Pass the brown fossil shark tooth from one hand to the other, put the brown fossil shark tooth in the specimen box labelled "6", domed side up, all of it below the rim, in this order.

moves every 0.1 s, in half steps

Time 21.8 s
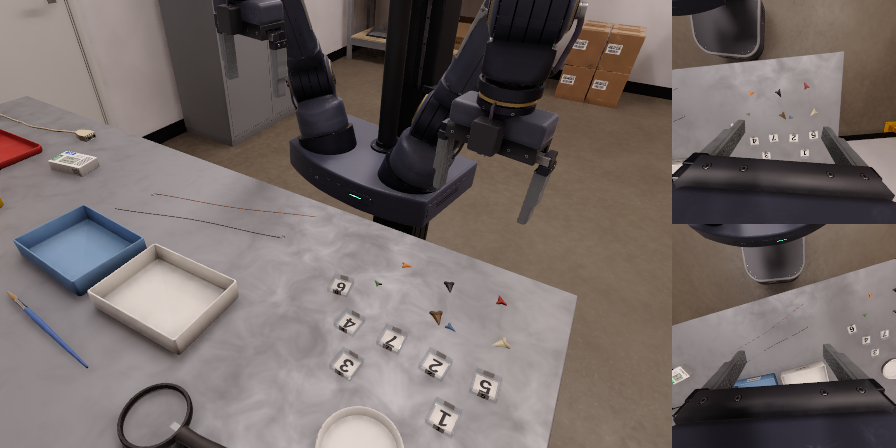C537 R468560423500600500575500434110e465520499 L550578367500600500575500434110e577516440

R501498504 L500498502500500500460
L498508500500492500460
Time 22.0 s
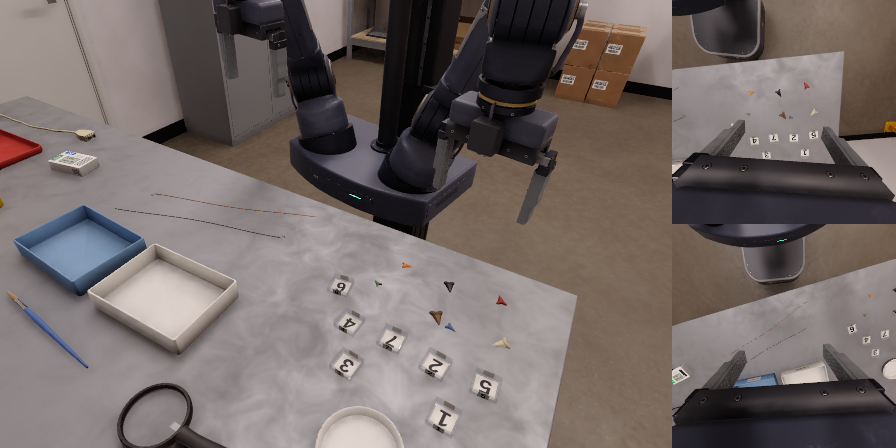C537 R468560423500600500575500434110e465520499 L550578367500600500576500435109e577516440

L494522499500478500460
R499500502 L488542494500468500460
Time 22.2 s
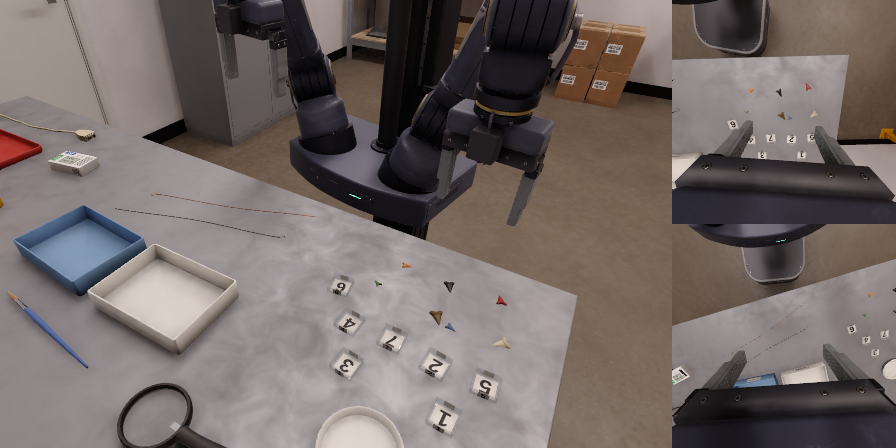C537 R468560423500600500575500434110e465520499 L549581366500600500582500442081e577516440

L481560490500464500460
L478570487498464500460
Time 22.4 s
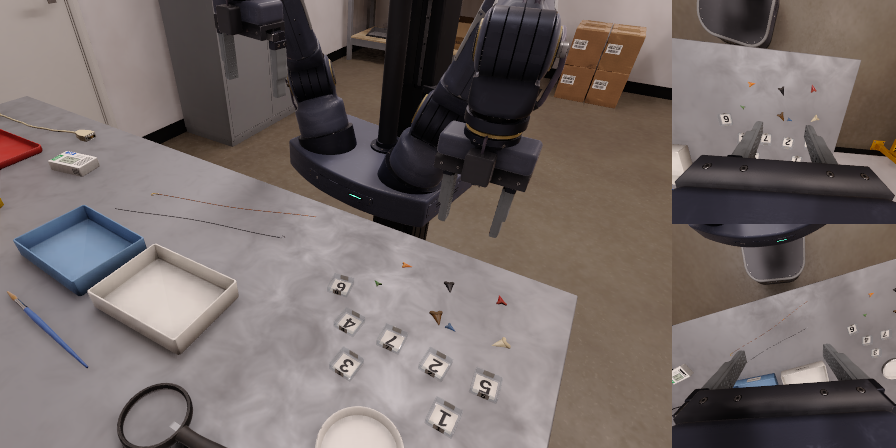C537 R468560423500600500575500434110e465520499 L547588365500600501589500453052e575517437

L478572487498464500500
L479572489500464500500
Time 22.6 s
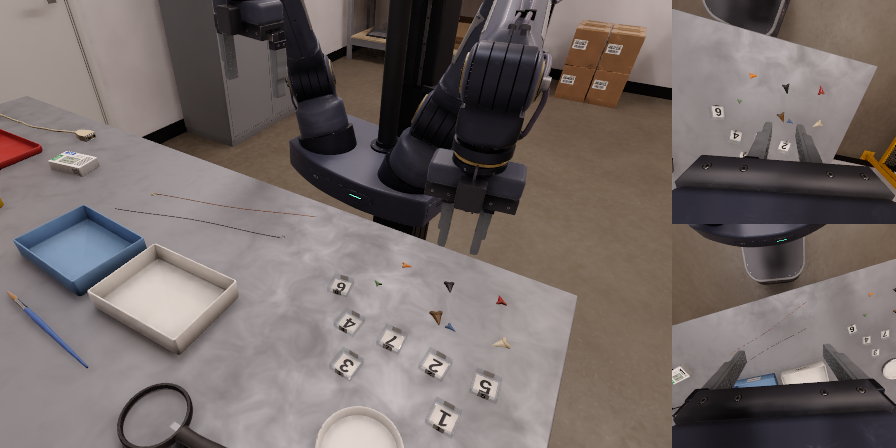C537 R468560423500600500575500434110e465520499 L545596363500600500594500466033e574518434

L481572488500466500500
L484574492498466500500
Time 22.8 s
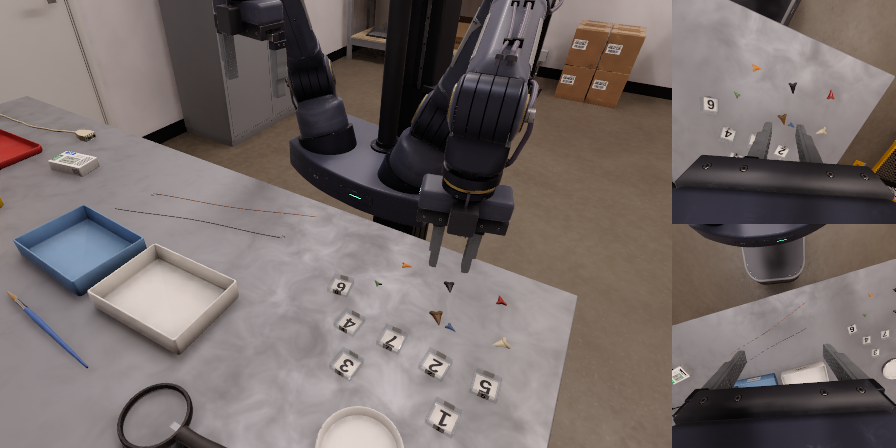C537 R468560423500600500575500434110e465520499 L543604361500600500598500478033e572519431

L488574494498464500500
L493564497500464500500
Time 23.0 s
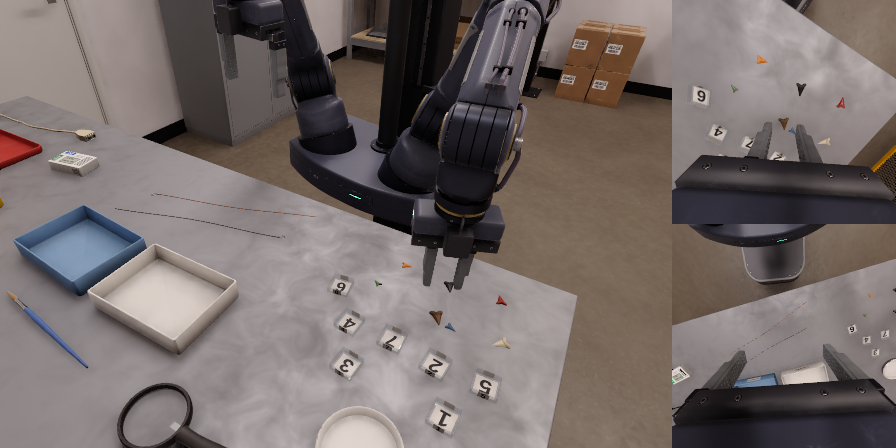C537 R468560423500600500575500434110e465520499 L542612361500600500600500491033e570521428

L496550499500466500500
L498530500498476500500
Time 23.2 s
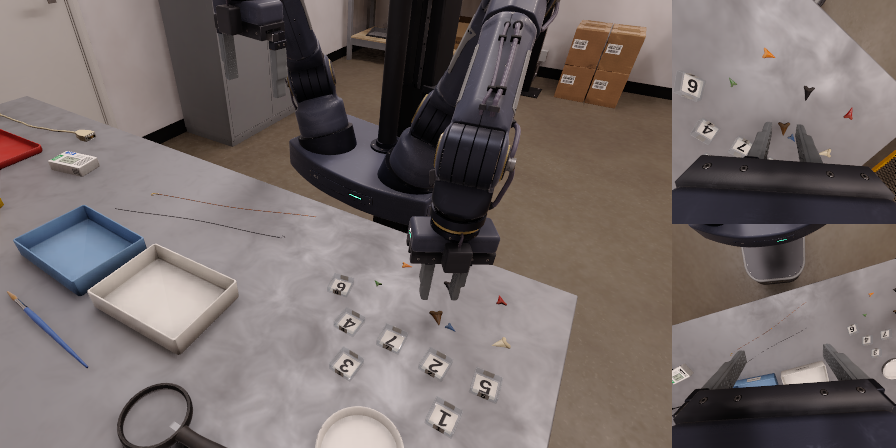C537 R468560423500600500575500434110e465520499 L541617360500600500600500503033e568522425

L499512504498488500500
L501500504
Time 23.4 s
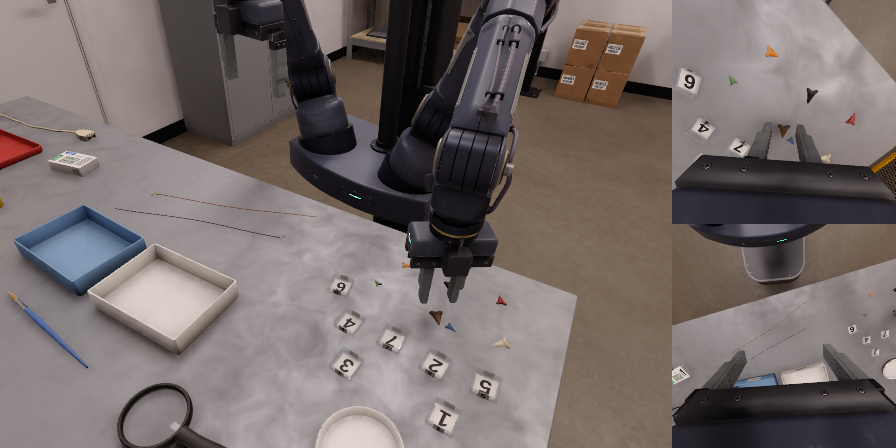C537 R468560423500600500575500434110e465520499 L541618361500600500600500506033e568522425

hold
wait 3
L499494504
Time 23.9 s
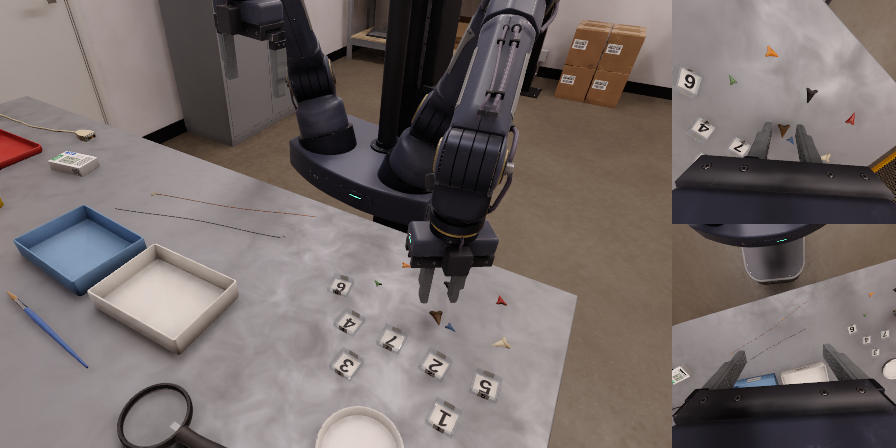C537 R468560423500600500575500434110e465520499 L541618360500600500600500506033e568522425

hold
hold
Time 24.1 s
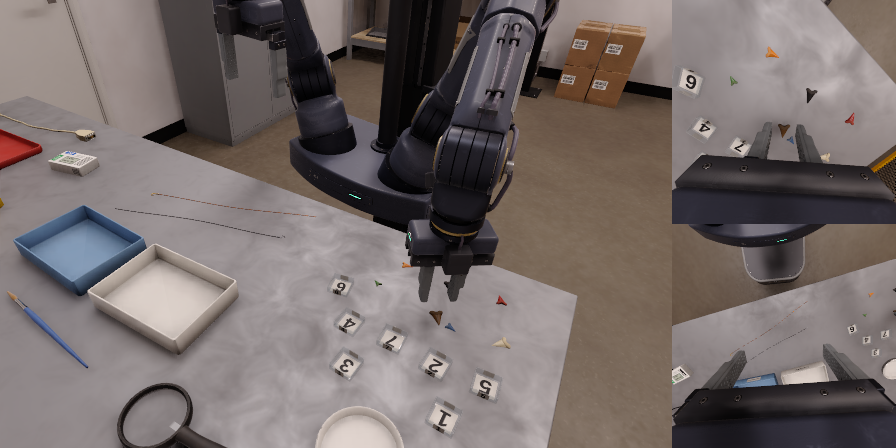C537 R468560423500600500575500434110e465520499 L541617361500600500600500506033e568522425

hold
L500518500
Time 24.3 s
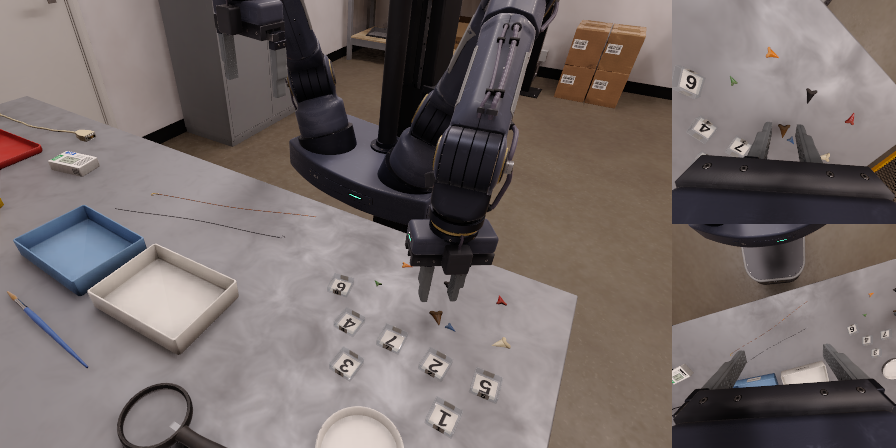C537 R468560423500600500575500434110e465520499 L541617361500600500600500506033e568522425

L502534500
L502536501
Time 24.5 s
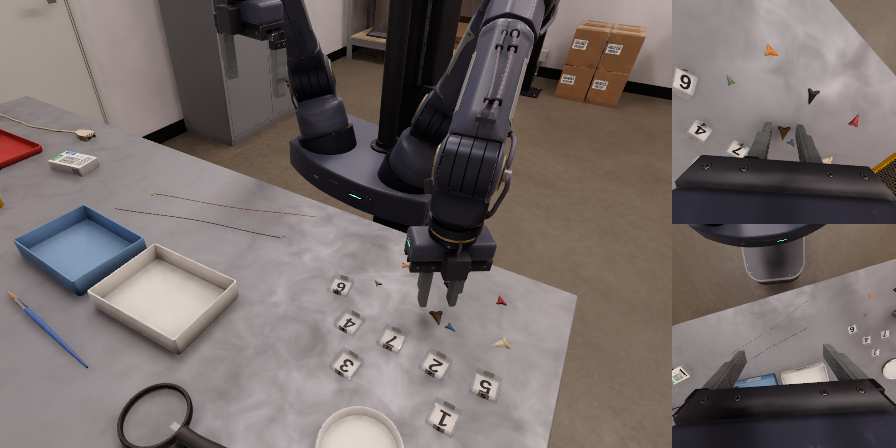C537 R468560423500600500575500434110e465520499 L541621360500600500600500506033e567523423

L500524502
L500512502
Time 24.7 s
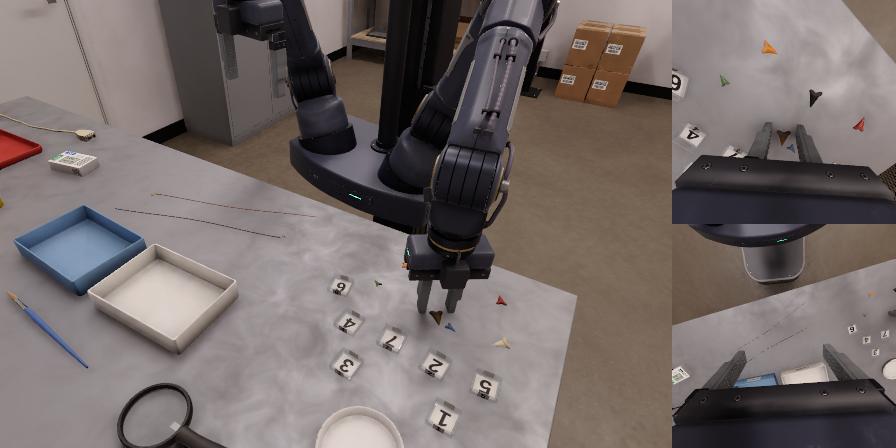C537 R468560423500600500575500434110e465520499 L541624360500600500600500506033e567524422

L500502502
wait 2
L500500502500498500483
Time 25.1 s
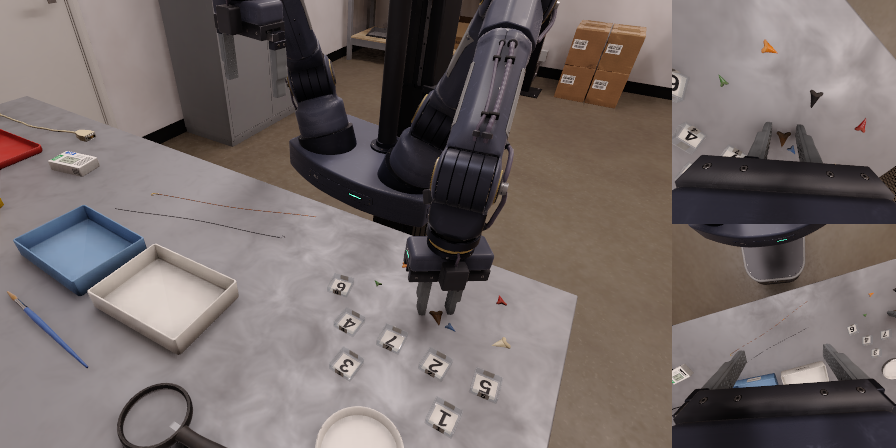C537 R468560423500600500575500434110e465520499 L541624360500600500600500506033e567524422

hold
L500500502500500500500
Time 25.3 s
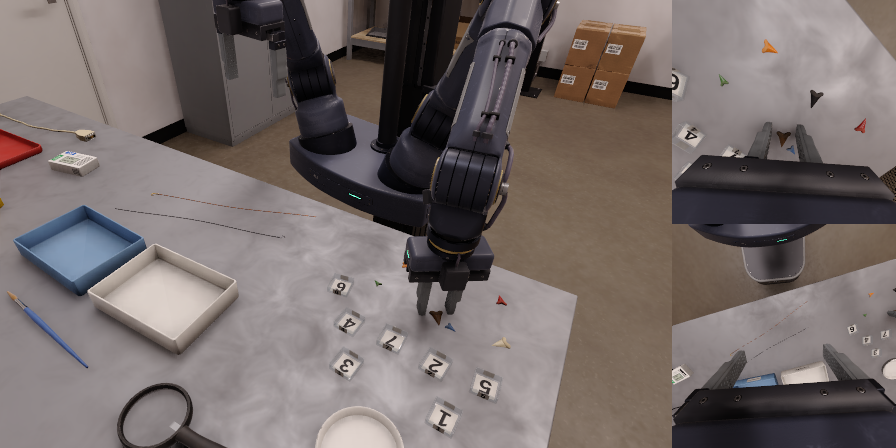C537 R468560423500600500575500434110e465520499 L542624360500600500600500506033e567524422

hold
hold
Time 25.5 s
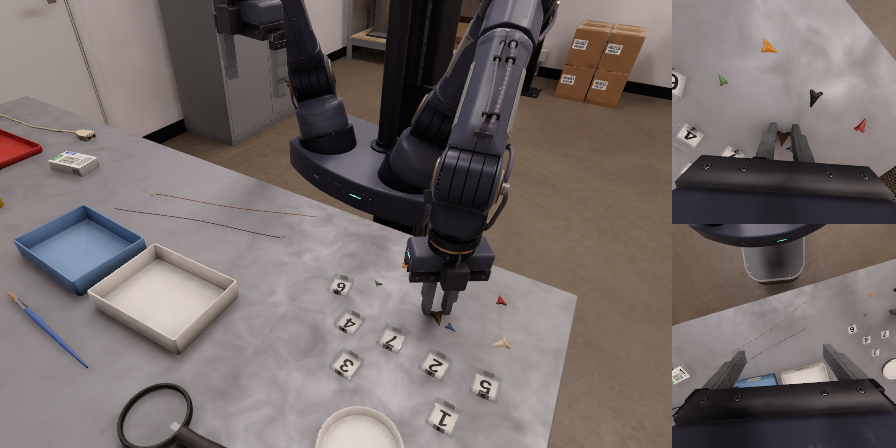C537 R468560423500600500575500434110e465520499 L542624360500600500600500506020e567524422

hold
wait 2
R503504497496496493460 L497486505
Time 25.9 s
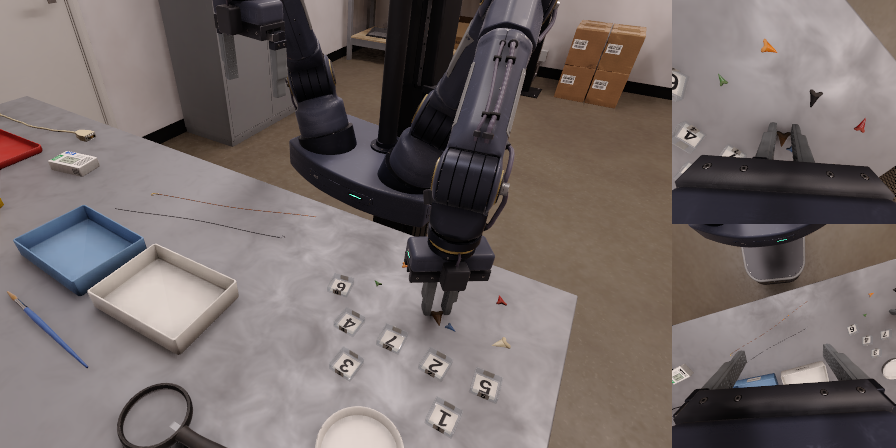C537 R468560423501600500576500435110e465520499 L542624360500600500600500506020e567524422

R510510489492492485460 L493474506498502500500
R512518481492490481460 L487466507495514505500
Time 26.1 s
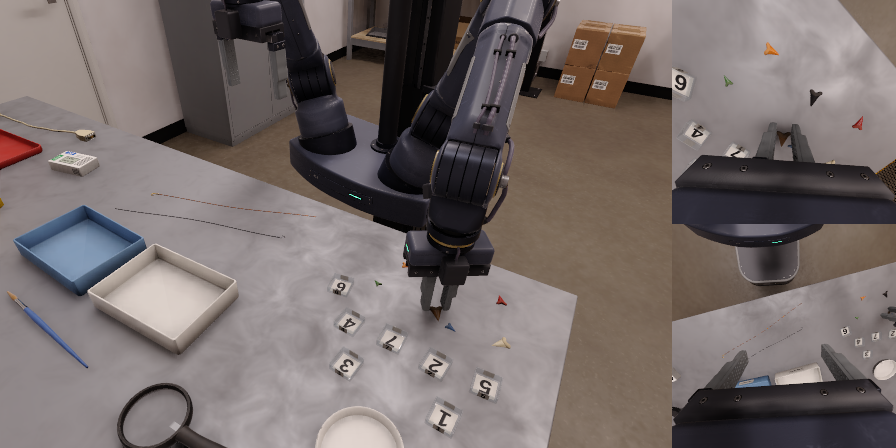C537 R469562421507600497578493437098e464520499 L541621361500600499600500504020e567523423

R516522474492488481460 L484468512492528508500
R515526470492488483460 L483474514490532511500
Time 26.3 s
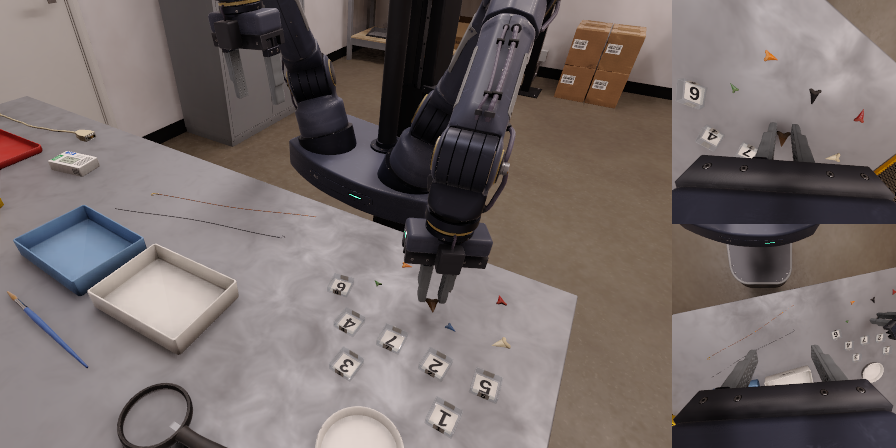C537 R471565417514599495580486441069e462521498 L539618362496600496600504493020e569522426

R515524470492488483460 L479478515489534513500
R515526468492490481460 L477480516489534513500
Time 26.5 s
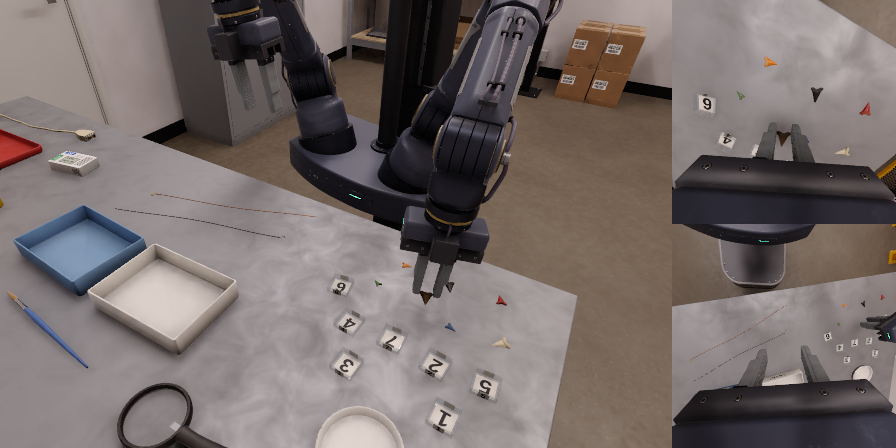C537 R472567414520598493581480445040e460523496 L537616363490599493598508480020e571520429

R515524468492490481470 L473482517490534511500
R513526468492490481500 L473484517490534511500
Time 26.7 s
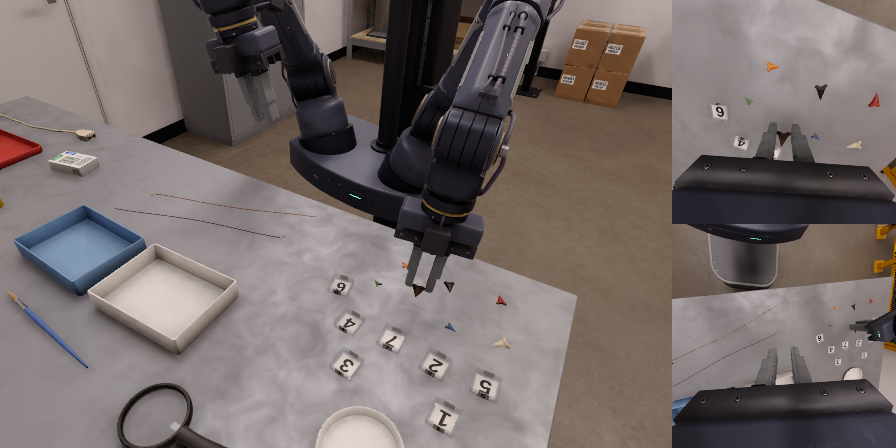C537 R474570410527596491581473449018e459525494 L534615364486599491594511468020e573519431

R515524468492488481500 L474486519488534511500
R515524468492488481500 L474488519489534513500
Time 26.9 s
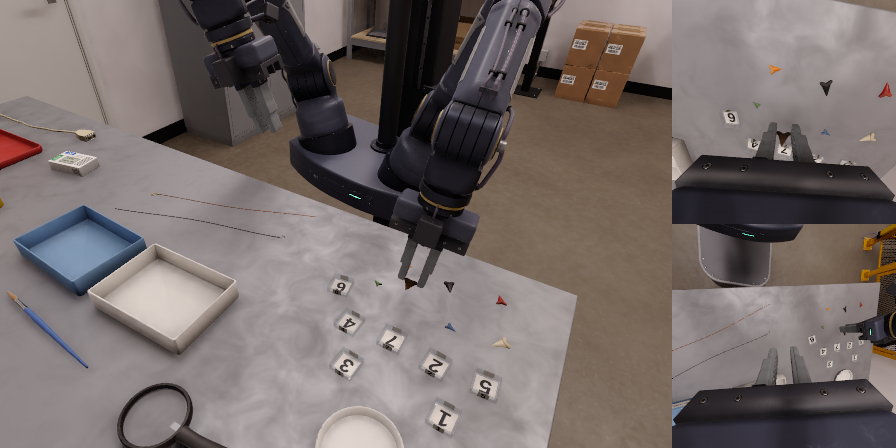C537 R476573406534594490581466453018e457527491 L531613366480597489589513456020e574518433

R513524468492490481500 L472488519489534513500
R513526468492490481500 L471490517490534511500
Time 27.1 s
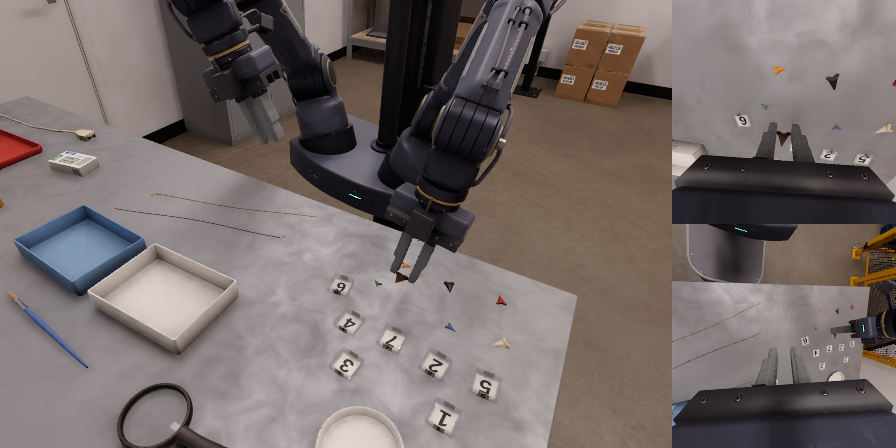C537 R477576403541591489580459457018e455530488 L528612368475596488582515444020e575518435

R515526468492490481500 L472490519490534511500
R515524468490490484500 L472490519489534513500
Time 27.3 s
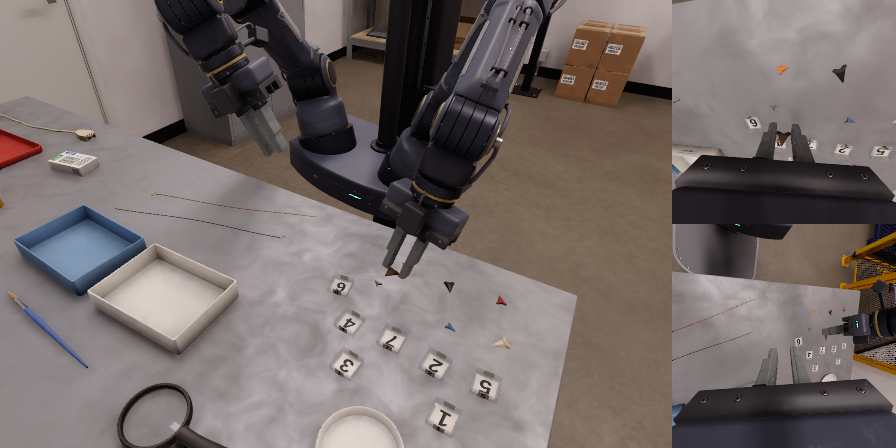C537 R479579399547588488579452462018e454533485 L525612369469594488573515434020e576518436

R515524468490490484500 L472490519489534513500
R516524472492488481500 L472490519488534511500
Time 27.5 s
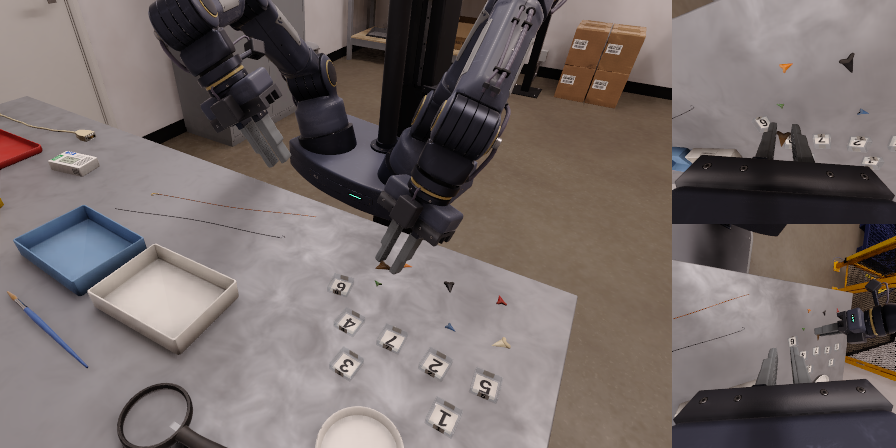C537 R480581396552584487578447466018e452536482 L522611371464592488564515425020e577517437

R517528469492488481500 L472492519488536511500
R517526469492490481500 L472492519490534511500
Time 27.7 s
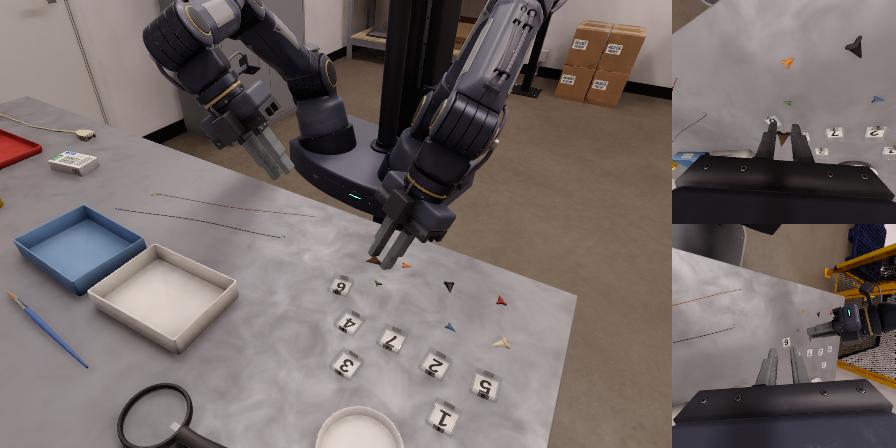C537 R482584392559580487575440471018e451541479 L519610373458590489553514416020e578517438

R520526471492490481500 L472490519490534511500
R521526475492490481500 L472490519489534513500
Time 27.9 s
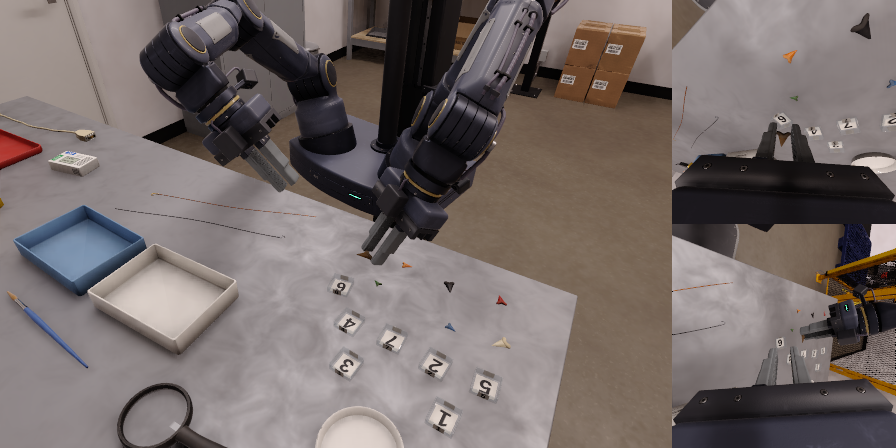C537 R484587388565575488572435476018e450545475 L516609375454588492541513410020e578517437

R521526477492490483500 L471492517489534513500
R526526478492488483500 L471490517488534511500
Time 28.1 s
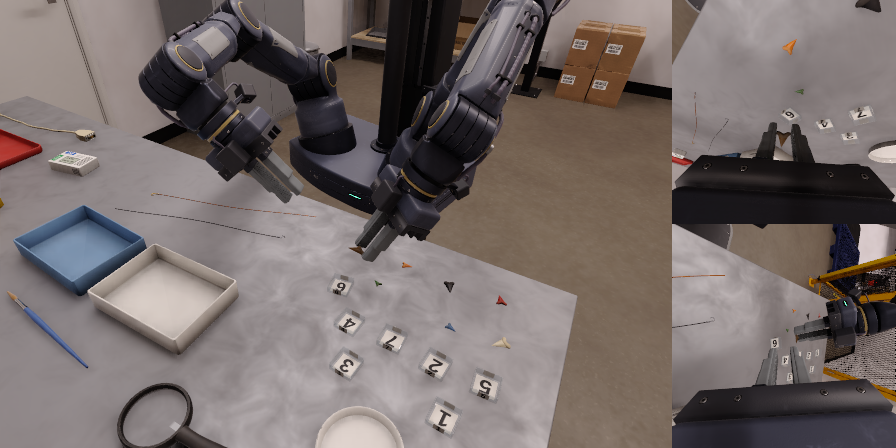C537 R487590386570571488568430480018e450550472 L513609376449586494529511405020e578518437

R526528480492488481500 L472490519490534511500
R529526483492490481500 L474488519491534512500
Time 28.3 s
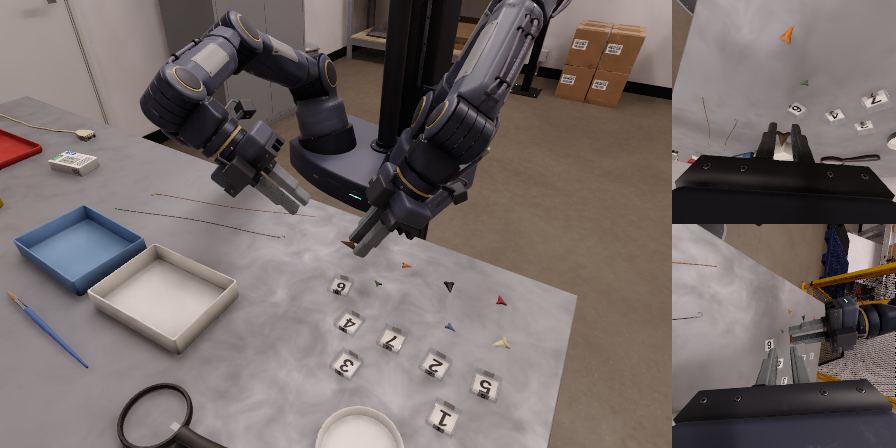C537 R490593383575566490564425485018e450555469 L510608378445584498517508402020e579518436

R530524487492490481500 L474488519489534513500
R529520491492490481500 L477488516488534511500
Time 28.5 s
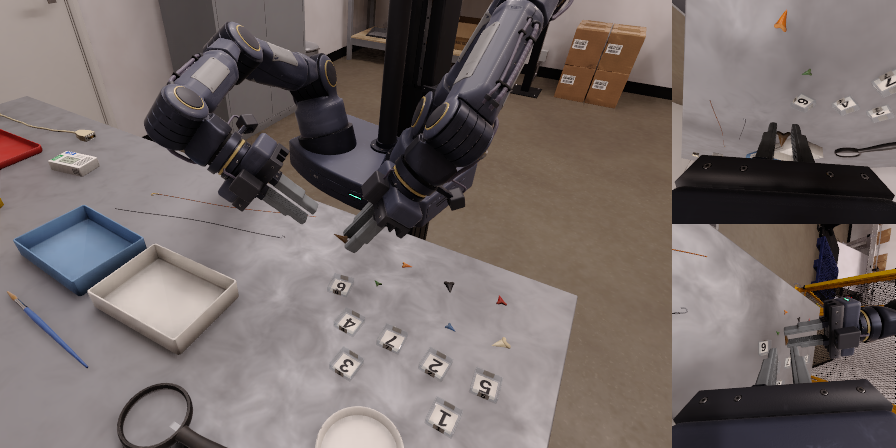C537 R493596382579560491559420490018e450559466 L507607379441581501504504400020e579518435

R520514497492490483500 L484492512490532511500
R510506500 L492494508494522508500
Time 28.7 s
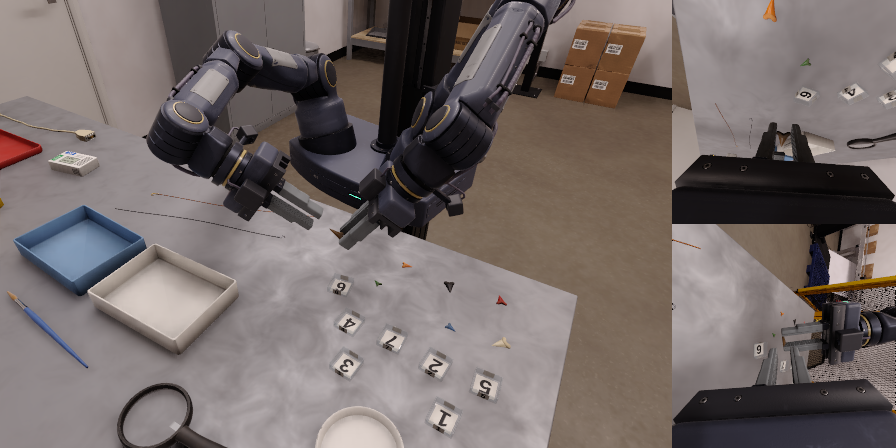C537 R495598381583555492555417494018e450563465 L506606380439579505493501400020e579519434

R504500501497498497500
hold
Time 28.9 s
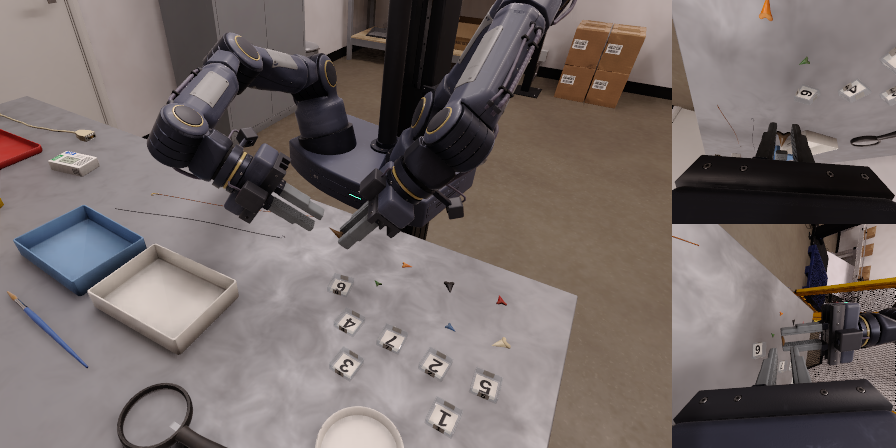C537 R495597381583555492555416495018e450564464 L506606380438578506491501400020e579519433

R499498504500500500500
R499498504
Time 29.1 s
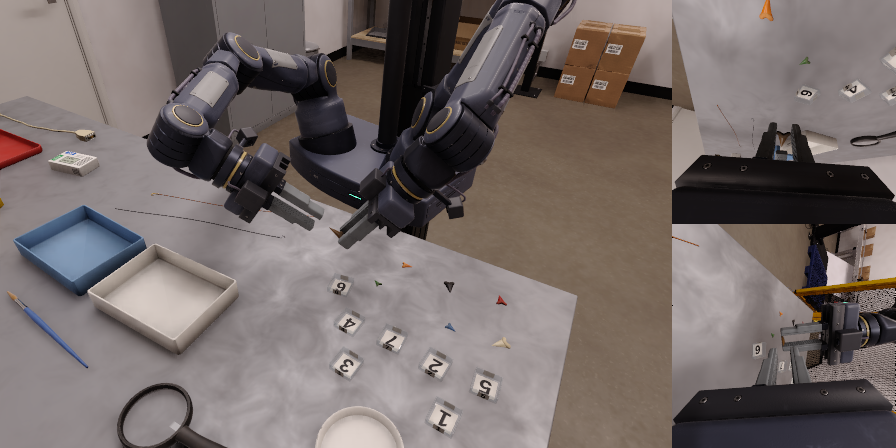C537 R495597381583555492555416495018e450564464 L506606380438578506491501400020e579519434

R503502503
R521512503
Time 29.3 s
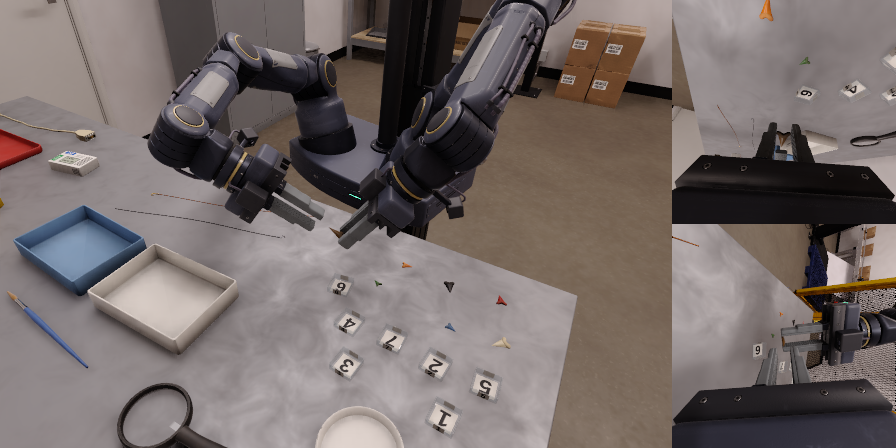C537 R496598381583555492555416495018e450564464 L506606380438579506491501400020e579519433

R537524502
R539524501500500502500
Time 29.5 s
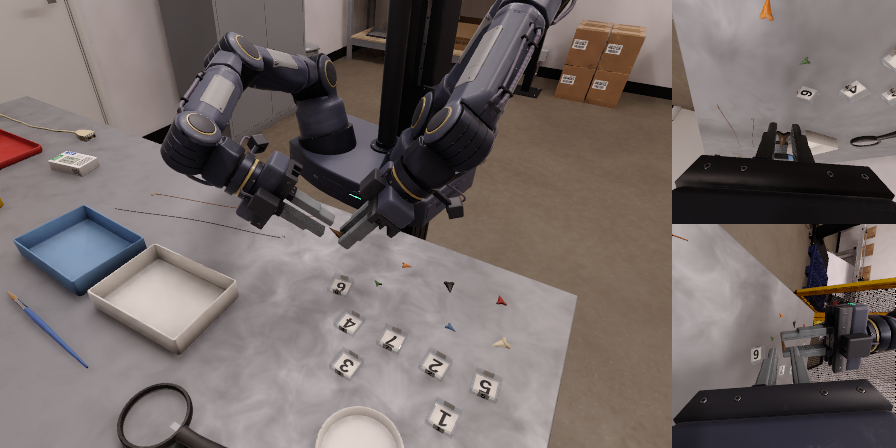C537 R500601381583555492555417495018e450563464 L506606380438579506491501400020e579519433

R527518500
R513508501
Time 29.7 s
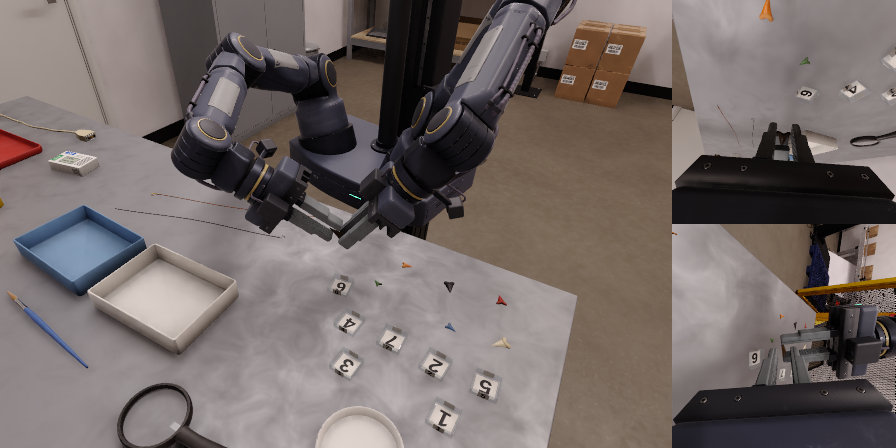C537 R503603381583556492555417494018e451563464 L506606380438579506491501400020e579519433

hold
hold
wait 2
